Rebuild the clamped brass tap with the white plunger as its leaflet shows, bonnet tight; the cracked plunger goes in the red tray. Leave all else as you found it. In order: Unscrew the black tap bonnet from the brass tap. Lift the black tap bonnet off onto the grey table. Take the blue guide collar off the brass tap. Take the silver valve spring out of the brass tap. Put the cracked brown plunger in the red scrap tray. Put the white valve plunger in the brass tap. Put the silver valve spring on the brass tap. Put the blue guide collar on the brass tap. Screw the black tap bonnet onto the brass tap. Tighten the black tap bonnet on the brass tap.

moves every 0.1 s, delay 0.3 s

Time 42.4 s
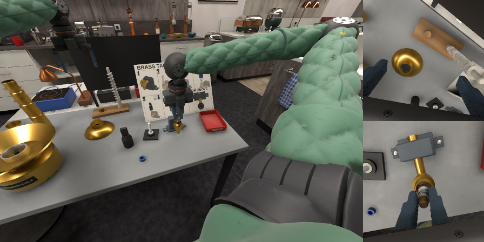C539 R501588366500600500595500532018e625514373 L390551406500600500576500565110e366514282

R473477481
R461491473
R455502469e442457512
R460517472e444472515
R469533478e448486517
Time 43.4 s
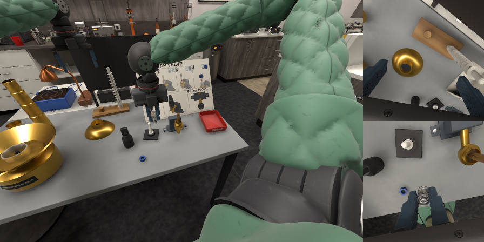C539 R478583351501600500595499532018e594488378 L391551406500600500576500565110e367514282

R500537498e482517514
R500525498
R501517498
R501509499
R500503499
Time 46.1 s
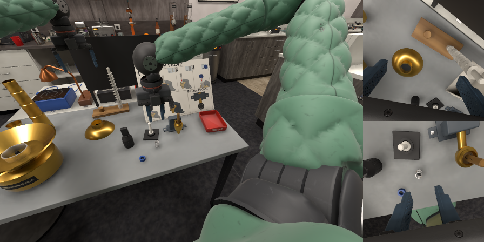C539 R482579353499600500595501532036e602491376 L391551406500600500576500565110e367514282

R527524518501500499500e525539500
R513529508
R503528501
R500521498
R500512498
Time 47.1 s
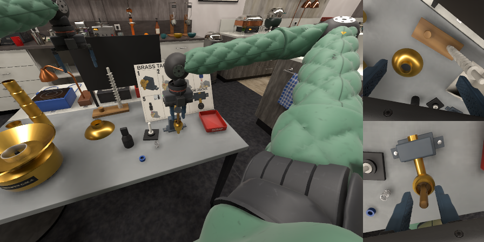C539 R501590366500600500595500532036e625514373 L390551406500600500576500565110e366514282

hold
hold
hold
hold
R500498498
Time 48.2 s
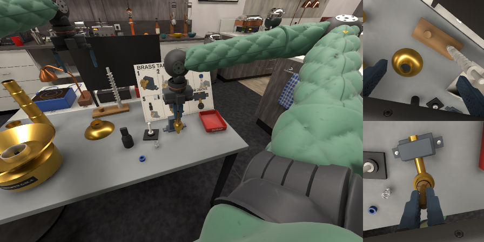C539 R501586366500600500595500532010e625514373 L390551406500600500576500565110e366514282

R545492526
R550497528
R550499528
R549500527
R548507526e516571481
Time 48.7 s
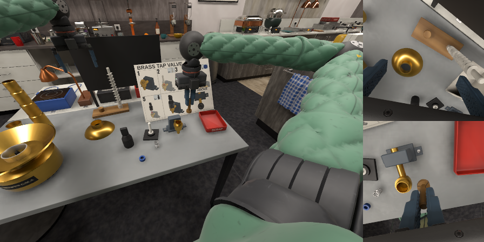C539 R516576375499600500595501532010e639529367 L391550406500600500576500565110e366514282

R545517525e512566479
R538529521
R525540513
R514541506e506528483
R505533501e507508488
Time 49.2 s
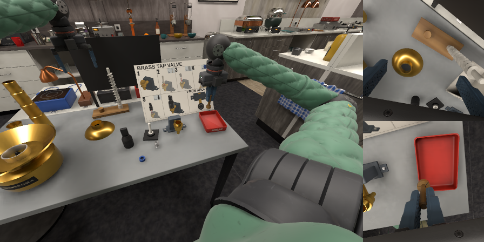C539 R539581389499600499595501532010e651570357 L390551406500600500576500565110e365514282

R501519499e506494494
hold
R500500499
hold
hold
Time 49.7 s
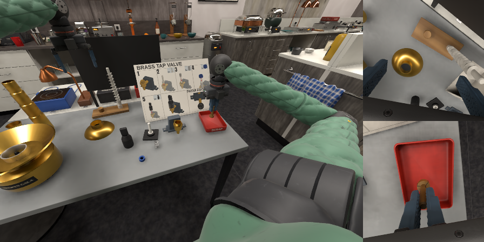C539 R544597392500600500595500532010e654584348 L390550406500600500576500565110e365514282

hold
R500505499e502492500
R500513499e505489497
R501517498e503491497
R500516498e501498498
R500513499
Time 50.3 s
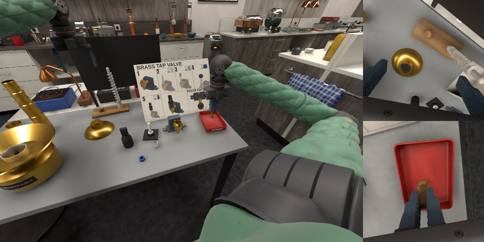C539 R544598392500600500595500532010e655583348 L390550406500600500576500565110e366514282

R500509499
hold
R500500498
hold
hold
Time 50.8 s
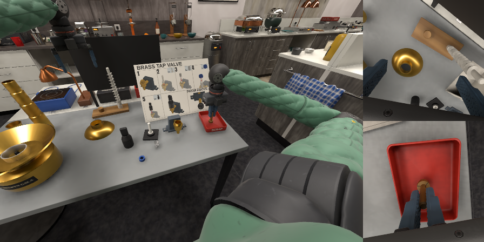C539 R544606392500600500595500532010e657584345 L390551406500600500576500565110e365514282

R500499499500500500525
hold
hold
hold
hold
hold
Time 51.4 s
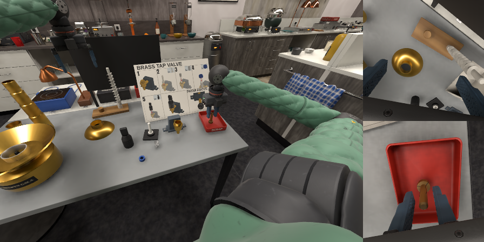C539 R544607392500600500595500532036e657584345 L390550406500600500576500565110e365514282

R500493499
R500484499
R499473498
R498463498
R492458496500500500504
R482461493
R469470489
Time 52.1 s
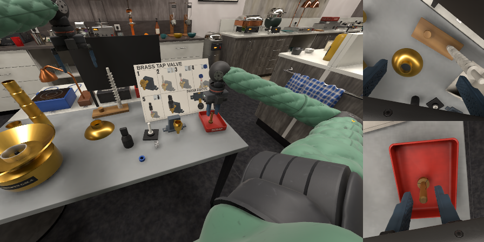C539 R544602392500600500595500532035e656582346 L390551406500600500576500565110e365514282

R457482486
R451492484
R448496483500500500500
R448498482e462425530
R448499482e458431528
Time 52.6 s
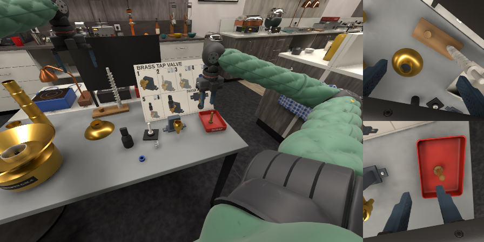C539 R532586388500600500595500532039e650562358 L390551406500600500576500565110e365514282

R448499482e452438527
R447499482e445441526
R448499482e443447523
R447499482e440452521
R448498483e439460519
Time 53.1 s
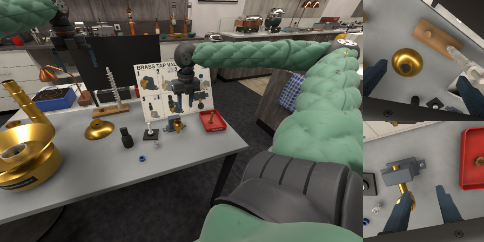C539 R506585380501600500595499532039e631526372 L390551406500600500576500565110e366514282

R448499483e437466518
R451504484e439474516
R458513486e444484515
R471520490e458496513
R486521494e474504511
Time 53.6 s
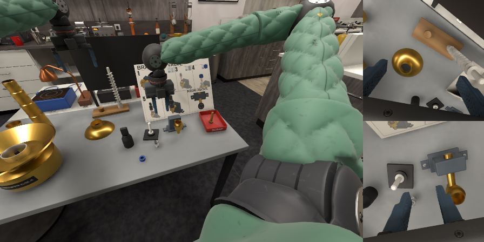C539 R480585372501600500595499532039e602501381 L391550406500600500576500565110e366514282

R497515497
R501506499
hold
R499499498
hold
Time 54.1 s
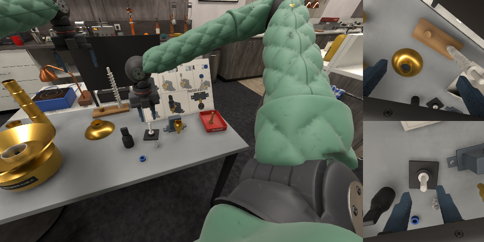C539 R468594368501600500595500532039e586497386 L391551406500600500576500565110e367514282

R500503499
R500511499
R500518498
R500521498
R500519499
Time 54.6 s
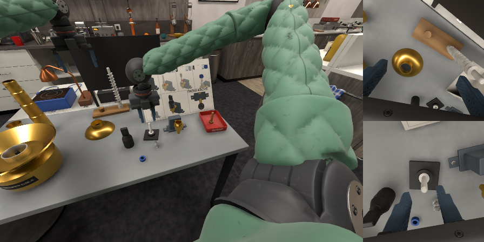C539 R468595368500600500595500532039e585497386 L391551406500600500576500565110e366514282

R500513499e492510506
R500507498e494509505
hold
R500499499
hold
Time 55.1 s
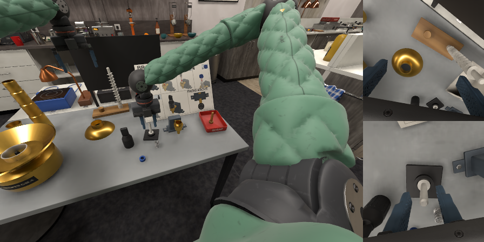C539 R468604367500600500595500532039e582500388 L391551405500600500576500565110e366514282

hold
R500498499500500500460
hold
hold
hold
hold
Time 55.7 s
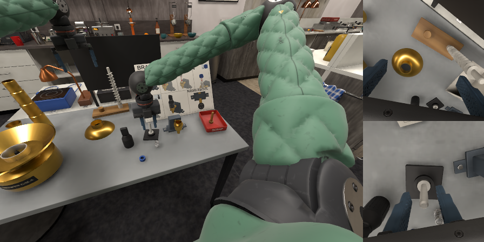C539 R468605367500600500595500532033e582501388 L391550405500600500576500565110e366514282

hold
R500494499
R500485499
R500472499
R500461498
R503453498e511491492
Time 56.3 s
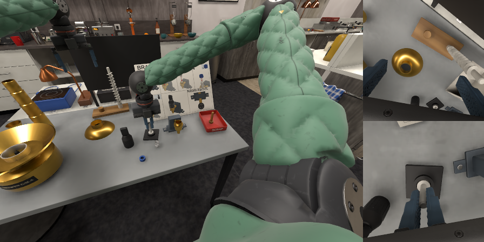C539 R468604367500600500595500532010e583501388 L391550405500600500576500565110e366514282

R509451498e517494491
R521457498e528500490
R533465497e539508489
R544478496e547519488
R551488497e553529487
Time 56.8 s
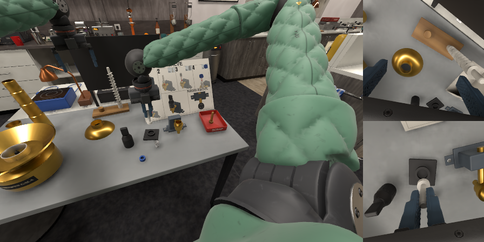C539 R470585367500600500595500532010e590495384 L391550405500600500576500565110e366514282

R551498496e551537488
R547505496e545540489
R535512497e532535493
R520515498e516522497
R508514498e504511501
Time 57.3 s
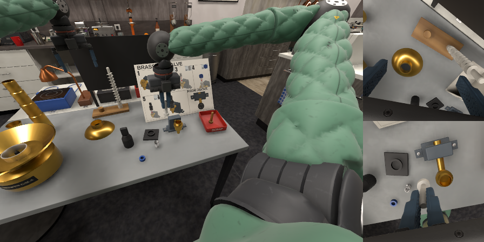C539 R491576367499600500595501532010e616506376 L391550406500600500576500565110e366514282

Re498503502
hold
hold
R500499499
R500499499
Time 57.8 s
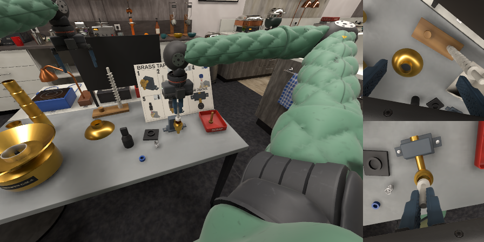C539 R501582366500600500595500532010e626517374 L390551406500600500576500565110e366514282

hold
R500499499
hold
hold
hold
R500502498
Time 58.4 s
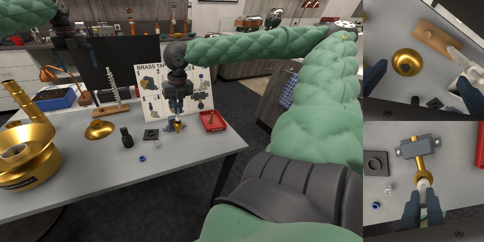C539 R501582366500600500595500532010e626517374 L390550406500600500576500565110e366514282

R500506498
R500508498
R500508498
R500509499
R500510499
R500510498
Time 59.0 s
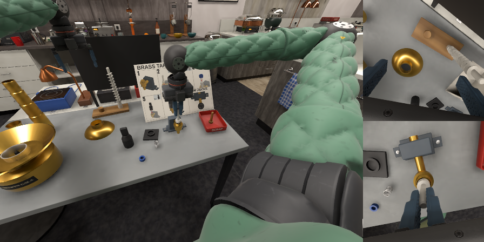C539 R501585366500600500595500532010e626518374 L390550406500600500576500565110e366514282

R500507498
R500503499
R500500499
Re497503503
hold
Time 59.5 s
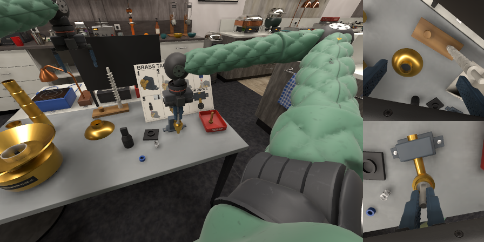C539 R501590366500600500595500532010e626519375 L390550406500600500576500565110e366514282

hold
R500499499
hold
hold
hold
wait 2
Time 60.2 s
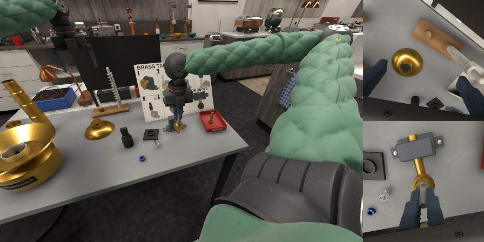C539 R501590366500600500595500532010e626520375 L390550406500600500576500565110e366514282

hold
hold
R500498499500500500529
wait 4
R500492498
R500483498501500500500
R497471497
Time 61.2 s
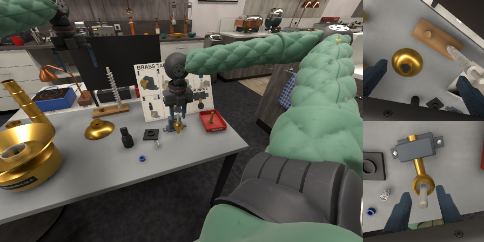C539 R501590366500600499595500532039e626520375 L390550406500600500576500565110e366514282

R493461494
R481465486e477468504
R466479476e457458511
R456498470e443456516
R454511469e437461516
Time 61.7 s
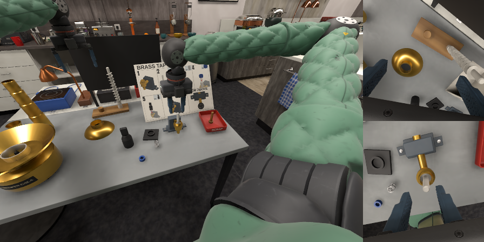C539 R499578365500600500595500532039e625515373 L390550406500600500576500565110e366514282

R464527474e443477516
R475542481e452494518
R488551489e464509519
R496552495e474516518
R500545498e480517515
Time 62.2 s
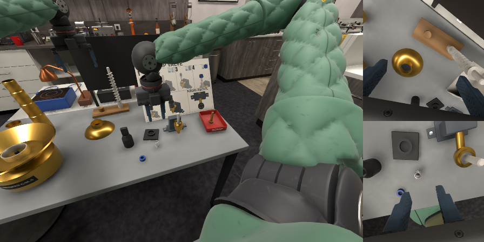C539 R480582352501600501595499532039e600494379 L391550406500600500576500565110e367514282

R500533499e486515512
R500519499
hold
hold
hold
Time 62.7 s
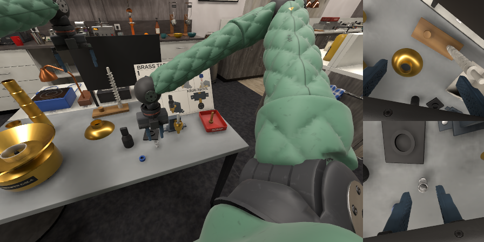C539 R478605350500600500595500532039e587499386 L391550406500600500576500565110e366514282

hold
R500506499
R500512498
R500515498
R500513499
R500510499
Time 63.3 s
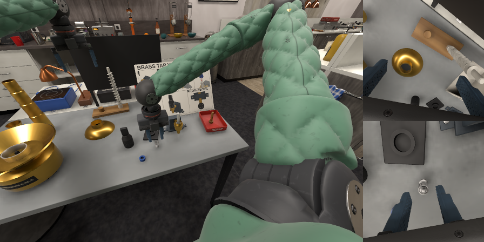C539 R478607350500600500595500532039e586500387 L391550406500600500576500565110e366514282

R500507499
hold
R500500499
hold
hold
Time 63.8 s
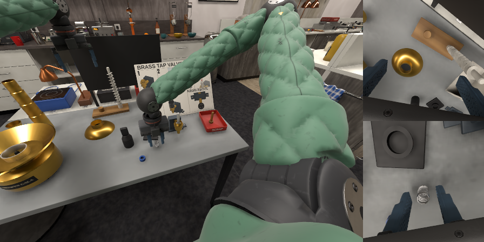C539 R478614350500600500595500532039e583502389 L391550406500600500576500565110e366514282

R500499499500500500474
hold
hold
hold
R500493498
R500485498500500500495e503500499
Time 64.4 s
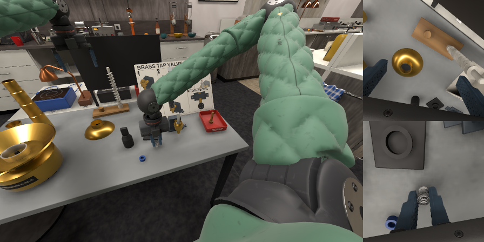C539 R478614350500600500595500532018e583502389 L391550406500600500576500565110e366514282

R499472499e508496496
R500461499e512491492
R500454498e512487489
R500449498e515488489
R501449500e513488488
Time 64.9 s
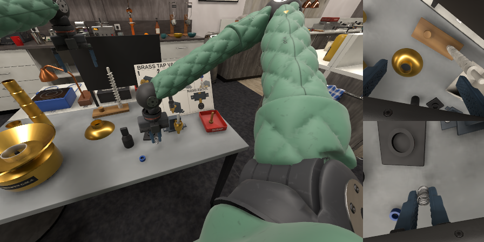C539 R478607350500600500595500532018e586501387 L391550405500600500576500565110e366514282

R502449501e515490489
R509451505e521496489
R518456511e531506489
R529466518e541518489
R537481524e545531491
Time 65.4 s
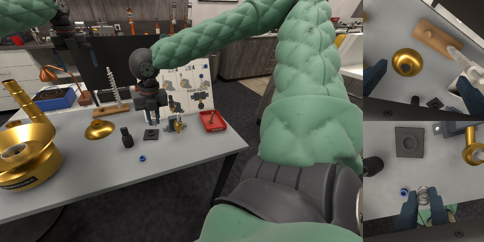C539 R478581350500600500595500532018e595493381 L391550406500600500576500565110e366514282

R540495526e544540493
R538505524e539542494
R529511518e528536496
R516515510
R506514503
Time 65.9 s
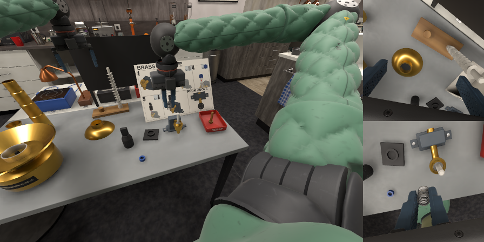C539 R495571362499600499595501532018e618505374 L391550406500600500576500565110e366514282

hold
hold
hold
hold
hold
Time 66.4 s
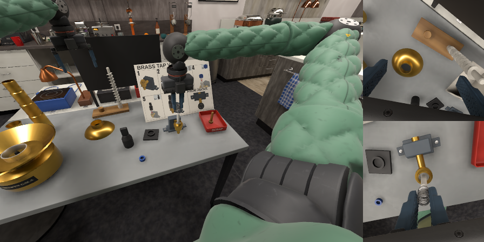C539 R501576366500600500595500532018e626515373 L390551406500600500576500565110e366514282

R500504498
R500508498
R500511499
R500511499
R501516498
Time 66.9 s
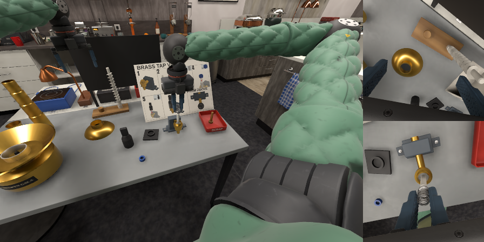C539 R501578366500600500595500532018e626516373 L390550406500600500576500565110e366514282

R500520498
R500522499
R500521499e495507506
R500517498e496507505
R500512498e494506505
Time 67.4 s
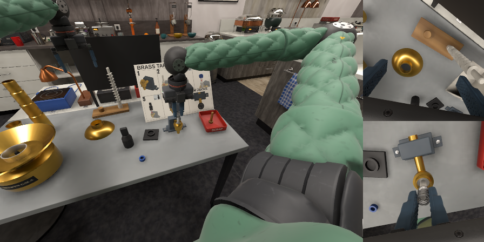C539 R501587366500600500595500532018e626518374 L390550406500600500576500565110e366514282

Re496501503
R500500499
hold
hold
hold
